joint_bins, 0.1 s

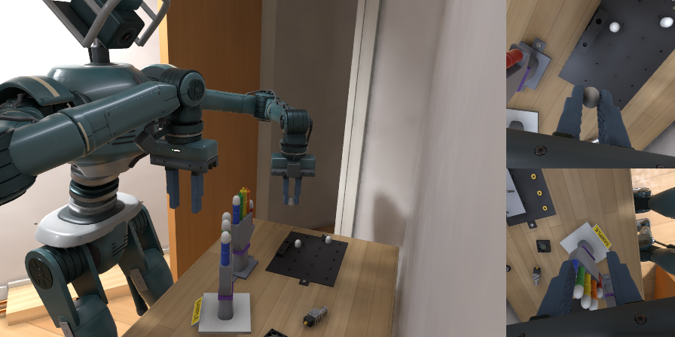R joints 94 50 -76 123 -79 103 -16, 360 -179 301, 0 0 -100, -100 -1 0, 35. L joints 79 44 -81 104 82 -94 -11, 453 187 185, 1 1 -100, 94 34 1, 17. Torso joints 446. Base. Camera 721 -747 596, -36 88 -32, 92 38 3

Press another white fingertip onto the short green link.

129 128 128 127 129 129 128 82 136 124 128 138 136 125 130 0 126 128 128 128
